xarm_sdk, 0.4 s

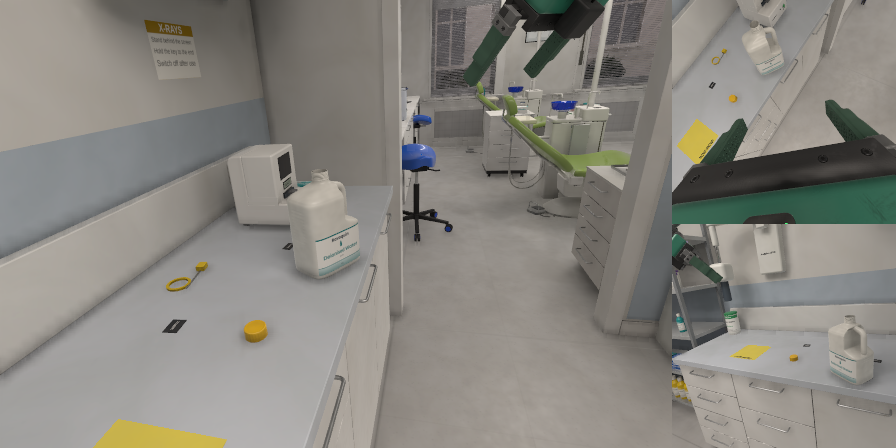R 490 77 1381, 44 -49 -76, -74 -68 1, 110. Base. Camera 583 656 1399, 25 -89 -38, -97 -24 -8
arm.set_servo_cartesian([489.5, 76.7, 1380.9, 179.3, -41.0, -47.0])
arm.set_gripper_position(850)
base.move(0.0, 0.0, 0.0)

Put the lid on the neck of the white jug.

base.move(9.5, 0.0, 0.0)
